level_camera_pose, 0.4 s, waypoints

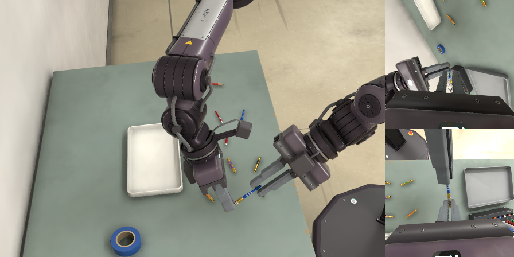R 10 830 655, 33 92 -21, 5 -24 -97, 6. L 72 799 667, -80 57 -18, 59 67 -46, 12. Camera 955, -5 69 72, 100 7 0
R502707414533592479505476403006 L518700417420557482559567454012

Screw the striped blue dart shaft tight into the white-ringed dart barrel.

R502708414533592478505475403000 L518700417420557481548579538012
